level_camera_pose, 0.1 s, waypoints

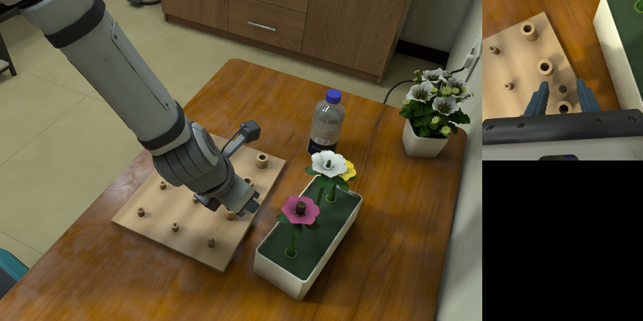R 28 595 483, 38 85 37, 69 0 -72, 42. Camera 631, 3 72 69, 100 -4 0
R507649371538585537569500428042

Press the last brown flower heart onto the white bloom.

R507650371538585537569500428021
